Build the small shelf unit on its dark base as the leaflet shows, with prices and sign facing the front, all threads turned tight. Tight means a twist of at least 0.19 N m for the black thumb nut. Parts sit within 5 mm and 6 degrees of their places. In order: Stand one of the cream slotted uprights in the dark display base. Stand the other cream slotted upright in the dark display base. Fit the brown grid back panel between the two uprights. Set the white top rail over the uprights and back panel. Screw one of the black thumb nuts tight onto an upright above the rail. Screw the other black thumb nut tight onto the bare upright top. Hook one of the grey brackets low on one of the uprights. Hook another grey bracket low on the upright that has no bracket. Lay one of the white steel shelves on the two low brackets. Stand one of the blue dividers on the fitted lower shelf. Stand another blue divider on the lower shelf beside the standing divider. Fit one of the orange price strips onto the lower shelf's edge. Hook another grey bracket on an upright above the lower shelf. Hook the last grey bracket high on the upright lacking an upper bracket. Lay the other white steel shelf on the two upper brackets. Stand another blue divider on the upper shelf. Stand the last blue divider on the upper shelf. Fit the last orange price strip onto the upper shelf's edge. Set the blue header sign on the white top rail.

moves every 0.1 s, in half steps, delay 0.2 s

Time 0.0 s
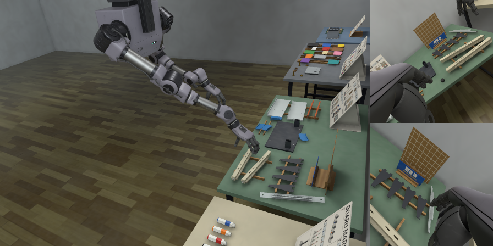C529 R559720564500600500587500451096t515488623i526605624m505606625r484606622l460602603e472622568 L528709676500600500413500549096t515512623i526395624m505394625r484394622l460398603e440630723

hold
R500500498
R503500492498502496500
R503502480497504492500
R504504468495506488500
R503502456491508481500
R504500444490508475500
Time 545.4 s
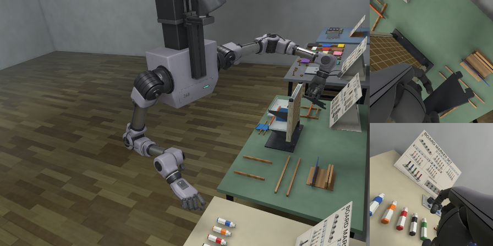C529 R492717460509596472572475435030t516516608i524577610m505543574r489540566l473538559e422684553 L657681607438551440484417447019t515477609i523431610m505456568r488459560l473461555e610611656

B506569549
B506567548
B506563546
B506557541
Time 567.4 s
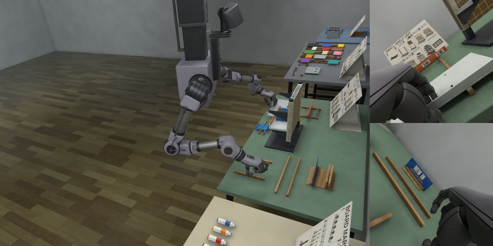C529 R572752545523596482596475487030t516516608i524577610m505543574r489540566l473538559e462720582 L650768771530594482419535547015t515469624i522439626m505439625r489460566l473462560e558691758

Lt500496500i499506500m500506500
Lt499496500m500506499
Lt499496500i500501499m500505499
Lt500498499i500504498m500502499
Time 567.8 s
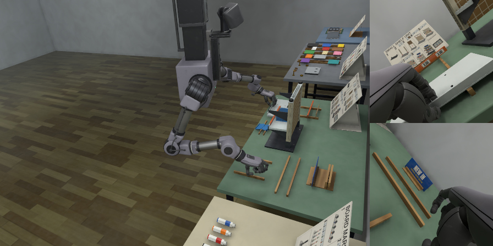C529 R572752545523596482596475487030t516516608i524577610m505543574r489540566l473538559e462720582 L650768771530594482419535547004t516464624i521445626m505445626r489460566l473462560e558691758

Lt502485494i499510496m500507496r500500498l500500498
Lt504475489i499516494m500512493r500500497
Lt504470485i499518492m500515491r500500497l500500497
Lr500500497
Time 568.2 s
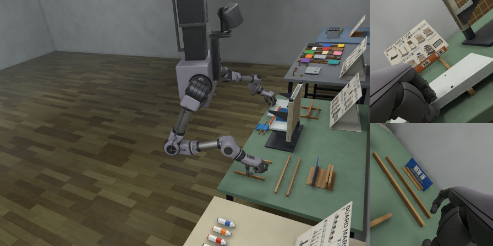C529 R572752545523596482596475487030t516516608i524577610m505543574r489540566l473538559e462720582 L650768771530594483419535547000t515463624i521448625m505448625r489460566l473462559e558691758

Lr500500497l500500498
Lr500500497l500500498
L502496500r500500497l500500498
L502492500
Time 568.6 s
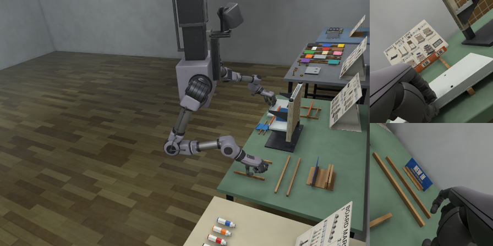C529 R572752545523596482596475487030t516516608i524577610m505543574r489540566l473538559e462720582 L650768771530594483419535547000t515461623i521449625m505449625r489460562l473462556e558691758

L502480500r500499497l500499498
L500470502
L500466502
L500468500t505472486r500499499l500499498
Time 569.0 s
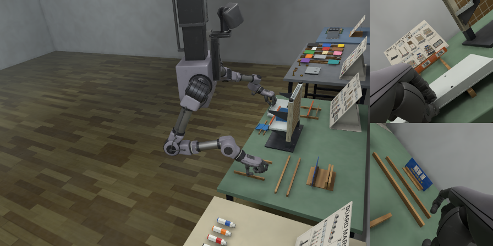C529 R572752545523596482596475487030t516516608i524577610m505543574r489540566l473538559e462720582 L650767771530594482419535547000t515461623i521449625m505448625r489460558l473462554e557690759

L500480500
hold
Li499518492r500499499l500499499
L502498500
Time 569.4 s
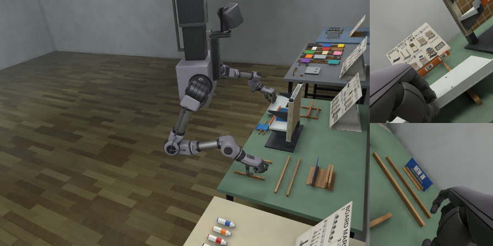C529 R572752545523596482596475487030t516516608i524577610m505543574r489540566l473538559e462720582 L650761771530594483419534547000t515461623i521449626m505448625r488458557l472461552e553685764

L502496500498500498500
L509490493496500496500
L517482483497500492500
L530468472495500488500
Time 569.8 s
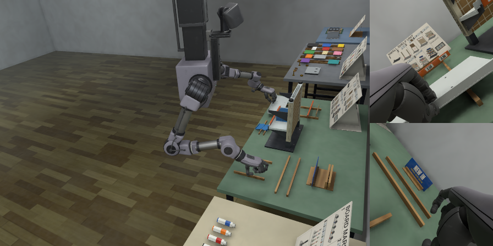C529 R572752545523596482596475487030t516516608i524577610m505543574r489540566l473538559e462720582 L650761771530594482419535546000t515461623i521448626m505449625r488457556l472460551e554685763

L539454465495498484500
L547442457493498479500
L549436453494498477500
L551432453492498475500
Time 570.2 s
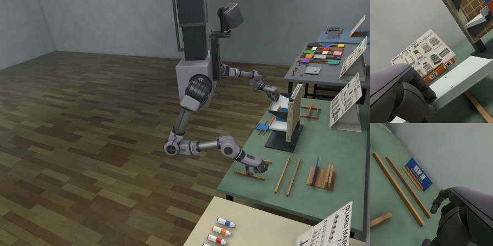C529 R572752545523596482596475487030t516516608i524577610m505543574r489540566l473538559e462720582 L656755765538590480422543545000t515461623i521448626m505449625r488457556l472460551e553684764

L553430454492496475500
L553432454492496477500
L555432452491498479500
L557438452489500481500
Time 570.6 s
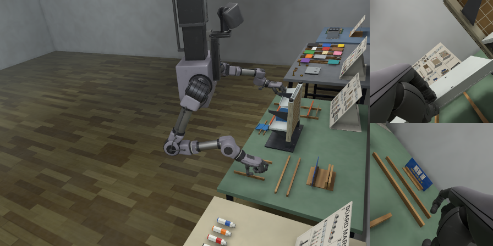C529 R572752545523596482596475487030t516516608i524577610m505543574r489540566l473538559e462720582 L667741756552582476429557541000t515461623i521448626m505449625r488457556l472460551e554682765

L562438450487500481500
L565442452487500483500
L569444455487502487500
L567448457487502491500
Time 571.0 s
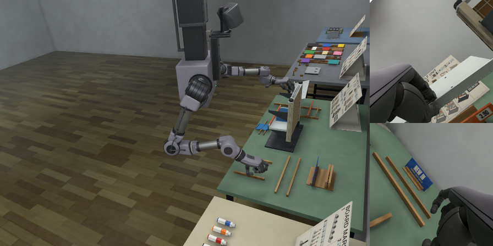C529 R572752545523596482596475487030t516516608i524577610m505543574r489540566l473538559e462720582 L680727745563572471437569536000t515461623i521448626m505449625r488457556l472460551e559685762

L563454462488502493500
L550466469490502495500
L538474477492502497500
L521484487
